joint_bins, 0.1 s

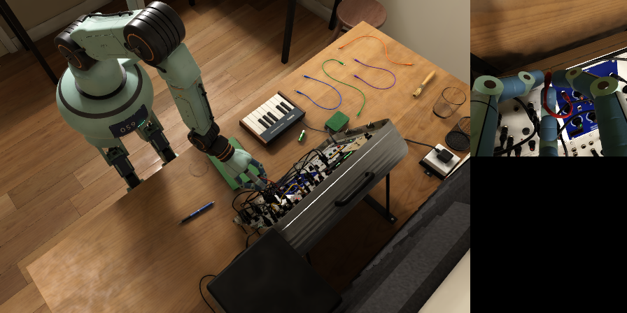R joints -15 47 119 -4 -44 -35, 555 177 74, 74 27 -62, 30 70 65, 10, tips 0 -14 145, 11 6 145, -11 6 145. Torso joints 292. Base. Camera 880 -187 1099, -39 31 -87, 66 75 -3

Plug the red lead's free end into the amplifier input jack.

128 128 128 128 128 128 32 128 128 128 128 128 128 128 128 128 128 128 128 128
